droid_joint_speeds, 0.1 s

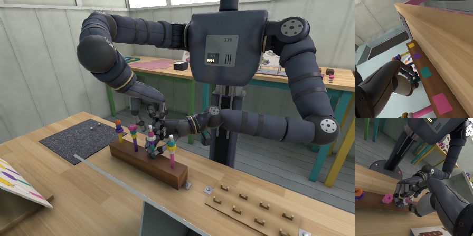R joints 100 22 -107 72 -42 89 69, 517 -77 154, 6 6 -100, -90 44 -3, 21, tips 15 29 124, 24 65 126, 7 66 125, -10 40 62, -21 39 58. L joints 39 26 -75 112 -17 -37 -18, 523 -74 65, 96 -12 -25, 12 99 0, 0, tips 14 -39 123, 24 -55 125, 5 -51 124, -10 -43 56, -22 -42 51. Torso joints 709. Base. Camera 885 204 407, -79 -41 -46, -45 89 -3

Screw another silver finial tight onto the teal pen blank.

[0.07, -0.55, -0.14, -0.32, -0.41, 0.83, -1.55, 0.77, 0.000, 0.000, 0.000, 0.000, 0.000, 0.000, 0.000, 0.000, 0.000, 0.000, 0.000, 0.000, 0.000, 0.000, 0.000, 0.00, 0.00, 0.00, 0.00, -0.01, 0.00, 0.00, 1.00, 0.000, 0.000, 0.000, 0.000, 0.000, 0.000, 0.000, 0.000, 0.000, 0.000, 0.000, 0.000, 0.000, 0.000, 0.000, 0.001, 0.000, 0.000, 0.00]
